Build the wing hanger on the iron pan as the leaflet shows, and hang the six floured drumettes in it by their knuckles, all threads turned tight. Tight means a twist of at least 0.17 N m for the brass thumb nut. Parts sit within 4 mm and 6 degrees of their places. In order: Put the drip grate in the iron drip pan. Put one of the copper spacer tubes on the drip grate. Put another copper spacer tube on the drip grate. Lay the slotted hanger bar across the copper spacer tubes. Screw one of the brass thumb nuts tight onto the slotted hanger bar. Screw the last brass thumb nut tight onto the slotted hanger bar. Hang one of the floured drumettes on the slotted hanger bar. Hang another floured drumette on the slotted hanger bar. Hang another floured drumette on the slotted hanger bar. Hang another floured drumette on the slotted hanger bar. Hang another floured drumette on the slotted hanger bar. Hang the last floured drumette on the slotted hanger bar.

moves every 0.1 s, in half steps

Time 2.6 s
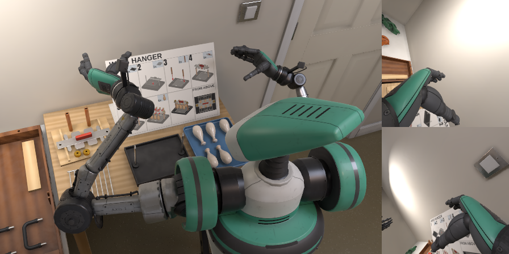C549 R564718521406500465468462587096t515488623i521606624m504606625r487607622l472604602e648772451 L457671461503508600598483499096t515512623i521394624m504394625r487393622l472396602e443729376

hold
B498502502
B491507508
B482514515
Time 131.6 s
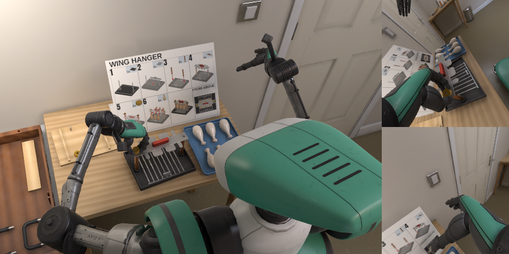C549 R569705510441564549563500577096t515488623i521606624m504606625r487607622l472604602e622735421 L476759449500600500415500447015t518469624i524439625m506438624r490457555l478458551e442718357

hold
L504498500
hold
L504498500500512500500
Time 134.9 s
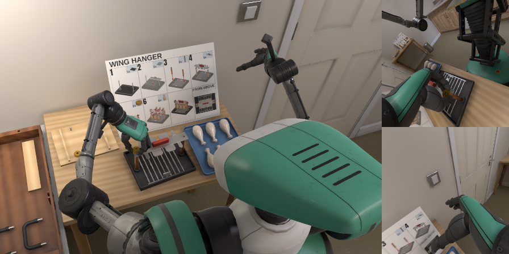C549 R568705510441564549563500577096t515488623i521606624m504606625r487607622l472604602e622735421 L475759448500600500402500520014t518468624i524442624m506438625r490457555l478458551e452714375

hold
hold
hold
L508498507502520501500t488471487i499505499m499513494
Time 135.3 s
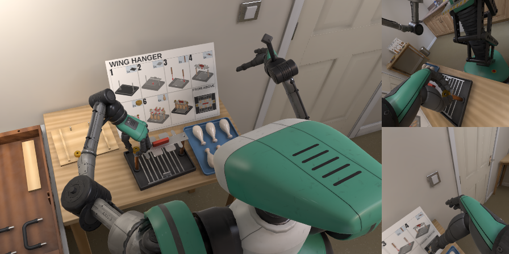C549 R568705509441564549563500577096t515488623i521606624m504606625r487607622l472604602e622735421 L475759448500600500403500525012t516468624i523444623m507437625r490457555l478458551e453714377

L510498507502534501500
L510498507500530500500i500501500
hold
Lt491475488m499515493
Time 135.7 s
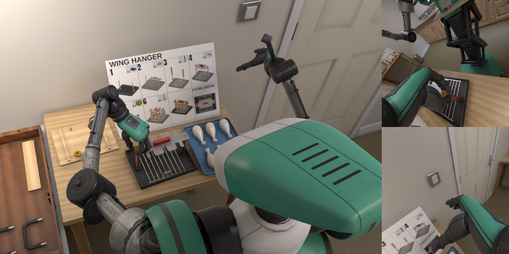C549 R568705510441564549563500577096t515488623i521606624m504606625r487607622l472604602e622735421 L475759449500600500408500540010t515466624i523446623m507437625r490457555l478458551e455712381

hold
Lt492478490i499504498m500514493
hold
hold
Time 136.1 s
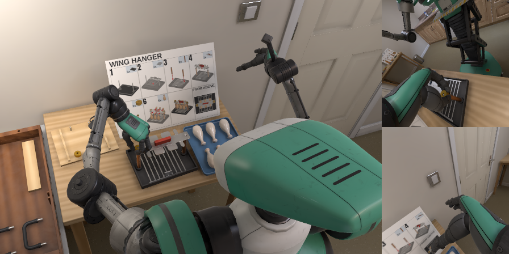C549 R569705510441564549563500577096t515488623i521606624m504606625r487607622l472604602e622735421 L475759449501600500408500540008t514466623i522449621m508436625r490457555l478458551e456712381

Lt493476489
hold
hold
hold
Lt496477491i500503500m497516494
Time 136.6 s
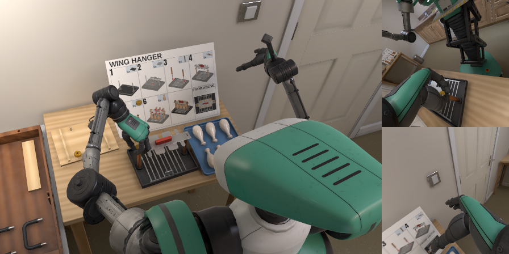C549 R568705510441564549563500577096t515488623i521606624m504606625r487607622l472604602e622735421 L475759448500600500408500540001t511461622i522450621m509439624r490457555l478458551e455712381

Lt498481492
Lt499484493m497514494
Lt498486495m498512496
Lt499491497i500499501m499510496
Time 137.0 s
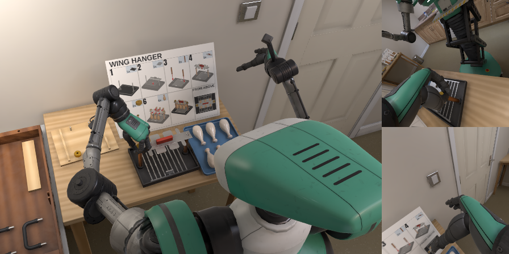C549 R569705510441564549563500577096t515488623i521606624m504606625r487607622l472604602e622735421 L476759448500600500409500541000t511457621i522452621m506441624r490457555l478458551e456712381

Lt505491497i500497501m500508497
Lt505495499i500497502m500505499
Lt504500501i500497502m499503500
Lt503503501i501497501m499502500
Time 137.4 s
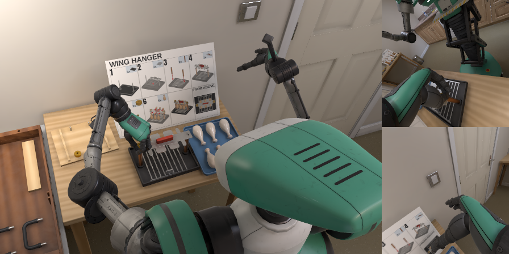C549 R569705510441564549563500577096t515488623i521606624m504606625r487607622l472604602e622735421 L476759449501600500409500541000t514455621i523447624m507443625r490457555l478458551e456712381

Lt502504502m500501500r500500502l500501501
Lt501509502i501495501m500498500r500502508l501502506
Lt500512502i500493501m500494500
L498500499t500515501i500488501m500487500
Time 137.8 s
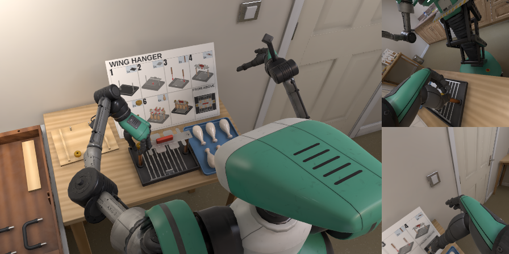C549 R569705510441564549563500577096t515488623i521606624m504606625r487607622l472604602e622735421 L476759449500600500409500541007t515463624i524442625m506441625r490459562l479460556e456712381

L495496497t500513500i500489500m500486500l500500502
L494490494t500508500m500492500r500500502l500500502e491490495
L496482498500494500500m500498500
L503474504500478500500m500501500r500500502l500500502
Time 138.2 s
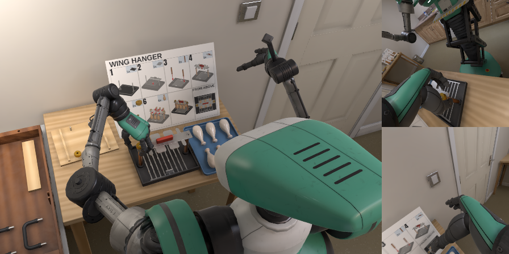C549 R569705510440564549563500577096t515488623i521606624m504606625r487607622l472604602e622735421 L475757449500600500408500540031t515475624i524431625m506429625r490459565l479460558e454711380

L508474511500466500500
L513482518500460500500l500501501
L515494519500460500500
L513500518500460500500
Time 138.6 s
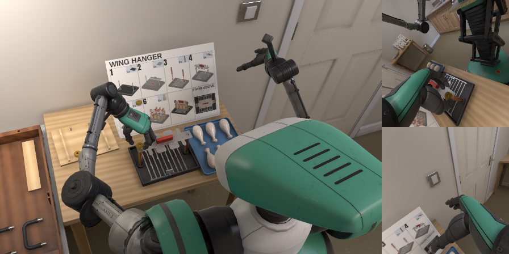C549 R569705510440564549563500577096t515488623i521606624m504606625r487607622l472604602e622735421 L478753452500600500401500515031t515476624i524431625m506430625r490459566l478461560e452711378

L509504514500446500500
L503502506500418500500
L500502500500394500500e448522411
L498500499502384501500
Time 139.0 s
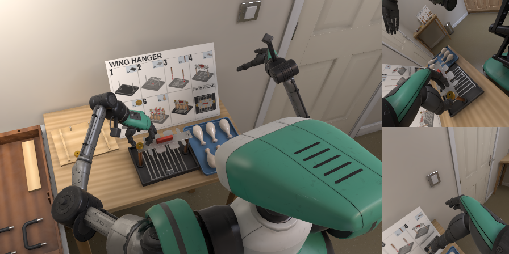C549 R569705510440564548563500577096t515488623i521606624m504606625r487607622l472604602e622735421 L479754454499600499407499464031t515476624i524431625m506430625r490459566l478461560e446715367

L499500497503382499500
L501500498503384499500
L503500499503402499500
L504500502501444498500
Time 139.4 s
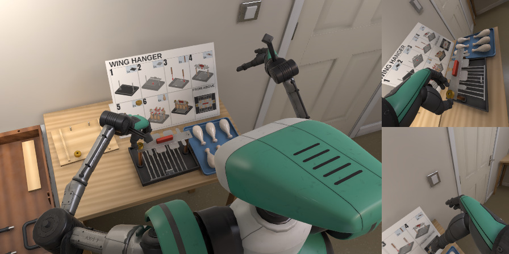C549 R569705510440564549563500577096t515488623i521606624m504606625r487607622l472604602e622735421 L479754453499600500458499409031t515476624i524431625m506430625r490459566l478461560e440716354

L501498503501480498500
L500500500
hold
L498500499500500500500
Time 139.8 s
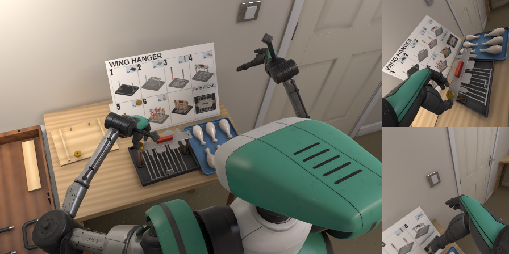C549 R569705510441564549563500577096t515488623i521606624m504606625r487607622l472604602e622735421 L479754454500600500466500406031t515476624i524431625m506430625r490459566l478461560e440717353

L499504502
L497510505m500501500
L498518504t500497500i500501500
L497520501t500500501i500500501
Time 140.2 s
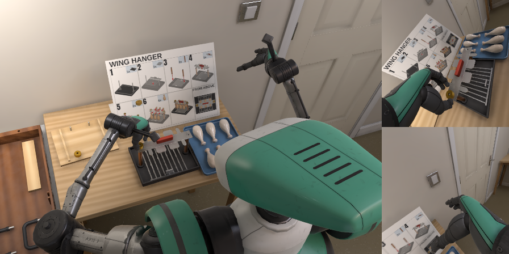C549 R569705510440564549563500577096t515488623i521606624m504606625r487607622l472604602e622735421 L478756454500600500466500406030t515475624i524431625m506430625r490459566l478461560e441717354

L498516499t500499500i500500501
L500510500t500494499i500503500m500503500r500500499l500500499
L500506500t500499500i500502500m500499501r500501500l501500500
Lm500501500
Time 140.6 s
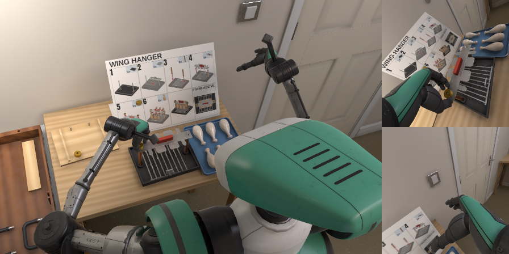C549 R569705510441564549563500577096t515488623i521606624m504606625r487607622l472604602e622735421 L478759454500600500466500406025t515472624i524433626m506432625r490460565l479461559e441718353

Lr500500501
Lm500501500
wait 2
L503498499500498500500t500495500i500506500m500504500
Li500507500m500505500
Lt500495500i500507500m500505500
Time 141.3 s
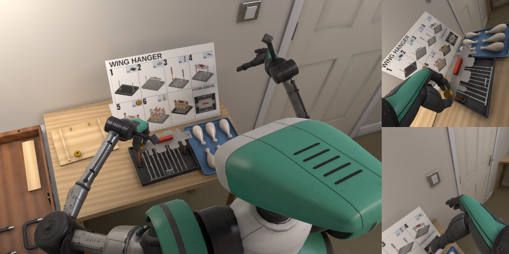C549 R569705510441564549563500577096t515488623i521606624m504606625r487607622l472604602e622735421 L478759454500600500467500406021t515472625i524437626m506435625r490460566l479461560e441718353

L500500500500502500500t500500499i500505500m500505500
Lt501497499i500503499m500501500
L500500500500500500500t502485496i499508497m500505498r500500498l500500499
Lt503473491i498512495m499509495r500500497l500500497
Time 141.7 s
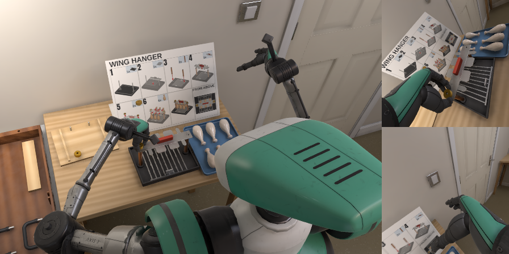C549 R569705510440564549563500577096t515488623i521606624m504606625r487607622l472604602e622735421 L479759454500600500467500406018t515472624i524440626m506438625r490460566l479461559e441718353

L500500500500502500500t504467487i497515494m499513494
L500498500500516500500i497515494r500500497l501500497
L502498501500530500500i497516494r500500497l501499497
L501498503500538500500t503473489i497514494m500511495
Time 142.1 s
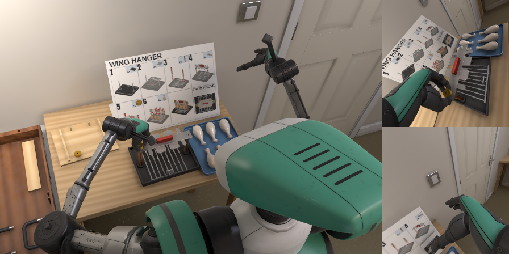C549 R569705510441564549563500577096t515488623i521606624m504606625r487607622l472604602e622735421 L478759454500600500458500409014t516469624i525440625m505439625r491460562l480461556e441718354

L502498501500534500500t501478493i497511496m500508497r500500497l500500498
L504498502500522500500t500476491i496512495m500508496l500500498
L504498502500510500500t499474490i497514495m501509496r499500497l500500498
Lt498472489i497515495l500499498
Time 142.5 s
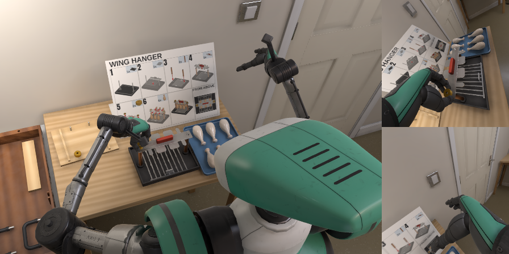C549 R569705510441564549563500577096t515488623i521606624m504606625r487607622l472604602e622735421 L478759454500600500444500417014t518469624i524440625m505440624r490460559l479460553e441718355

Li497515494r500499498
Ll500499499
L503498499500508500500t497473490i497514495l500499499
L502498501500522500500t496474490i498514495r499499499
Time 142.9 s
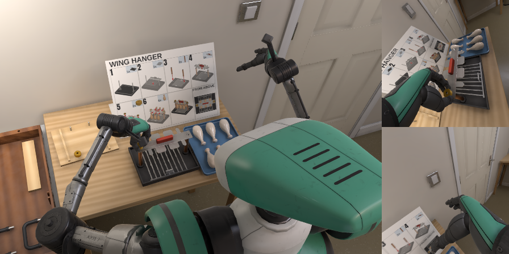C549 R569705510441564549563500577096t515488623i521606624m504606625r487607622l472604602e622735421 L478759454500600500441500420015t518470624i523440626m507439625r491459557l478459551e441718356

L502498501500526500500
hold
Lt495474490i498513495m499509496r500498499
Lt495475490
Li498512495
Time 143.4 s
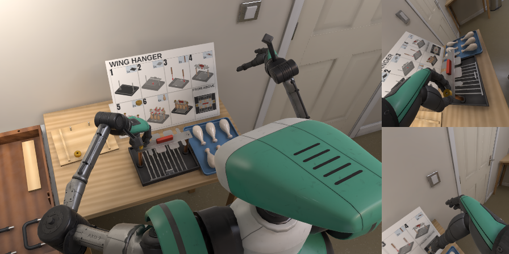C549 R569705510441564549563500577096t515488623i521606624m504606625r487607622l472604602e622735421 L479759454500600500433500425014t518469624i524441625m506439625r490457556l478459551e442718357

L499498502500504500500t494475491
L498498504500516500500t494475490
L498498504502526501500t494474490
L498498504502522501500
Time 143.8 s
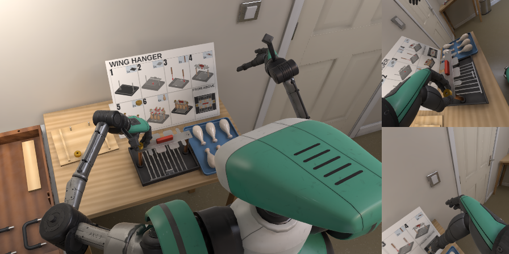C549 R569705510440564549563500577096t515488623i521606624m504606625r487607622l472604602e622735421 L479759454500600500425500433014t519469624i525440625m506440624r490457556l478459551e443718359

Lt493472489i497513495m500510496
hold
hold
L497498505500516500500t492473489
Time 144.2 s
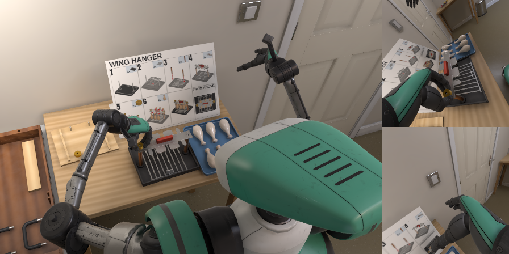C549 R569705510440564549563500577096t515488623i521606624m504606625r487607622l472604602e622735421 L479759454500600500424500435014t519469624i524440625m506439625r490457556l478459551e443718359

L497498505500528500500
L497498505500524500500t491474489
hold
Lt489475489i498511496m500510495
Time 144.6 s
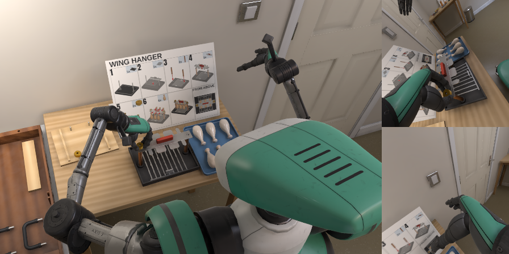C549 R569705510440564549563500577096t515488623i521606624m504606625r487607622l472604602e622735421 L479759453500600500416500446013t519468624i525442625m506439625r490457556l478459551e444718362

hold
hold
L498498508502514501500
L498498508502526501500t488475489m500511495
L498498508500524500500
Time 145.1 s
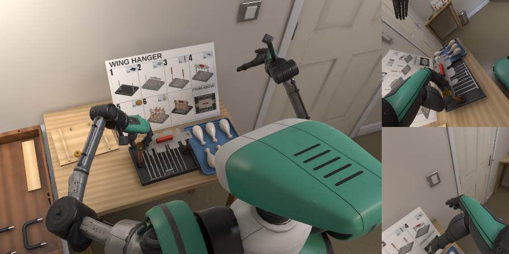C549 R569705509441564549563500577096t515488623i521606624m504606625r487607622l472604602e622735421 L478759454500600500411500454012t519468624i525443625m505438625r490457556l478459551e445717364

hold
Lt488474489m501513494
hold
hold
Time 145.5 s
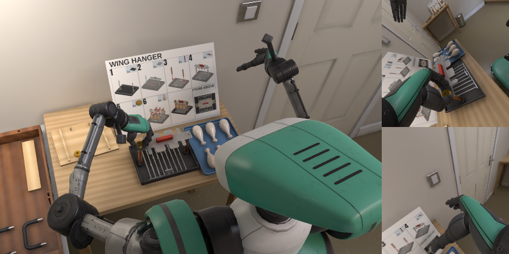C549 R569705510441564549563500577096t515488623i521606624m504606625r487607622l472604602e622735421 L478759454500600500410500457012t518468624i524444624m506437625r490457556l478459551e446717365

Lt488475489i498508497m500513494
Li499504499
Lt493477491i500499501
Lt494478491i500496502
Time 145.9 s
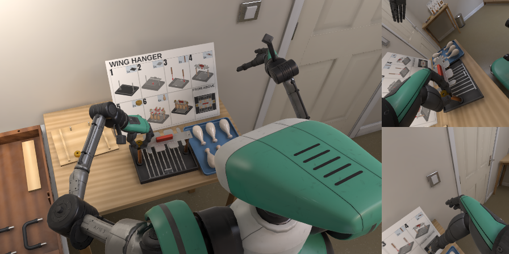C549 R569705510441564549563500577096t515488623i521606624m504606625r487607622l472604602e622735421 L478759454500600500410500457009t513466623i523449623m507436625r490457556l478459551e446717365

Lt494481492i499503498m499513494
Lt495482493i499504498m499513495
Lt496483494
Lt497490496i500499500m499508497
L499498502500496500500t500498499i500498501m500501499
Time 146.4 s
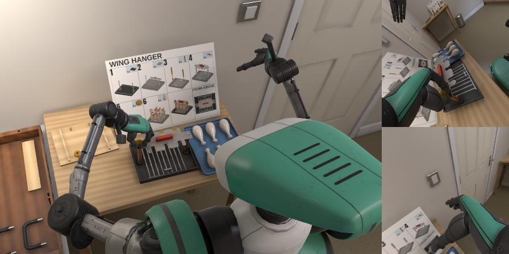C549 R569705510441564549563500577096t515488623i521606624m504606625r487607622l472604602e622735421 L478759454500600500410500457008t512466624i522451621m507436625r490457556l478459551e446717365

L499498502500492500500t500501500i501497501m500499500
L500498500501490503500t500501500i501496501m500499500
L501498498501488503500t500501500i500496501m500498500e491494488
L500500496500486500500t500502500i500496501m500498500
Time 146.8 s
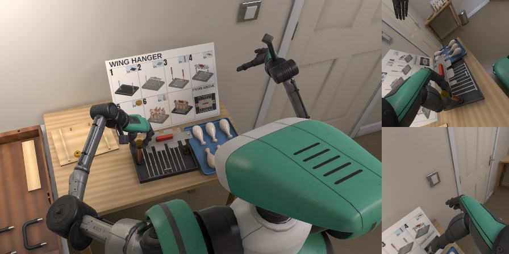C549 R569705510440564549563500577096t515488623i521606624m504606625r487607622l472604602e622735421 L478759454499600500413500451013t513469624i523447623m507434626r490457556l478459551e445717364

L499500497500488500500t500506500i500489502m500494500r500502502l500501502
L499500497500492500500t501506501i501488502r500501504l500501503
L501500498t502505501i501489502m499497500r500502507l501503504
Li501494501m499501500l501501505
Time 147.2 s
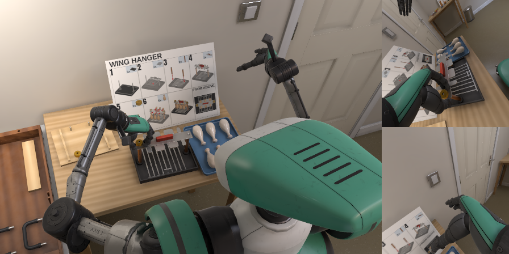C549 R569705510441564549563500577096t515488623i521606624m504606625r487607622l472604602e622735421 L478759454500600500416500446028t514475624i523435625m507428626r490459560l478460554e444717362

Li500497500m499503500r500500504
L500498500i500498500r500500502l500500503
L498480499r500500502
L496458500500498500500l500500502
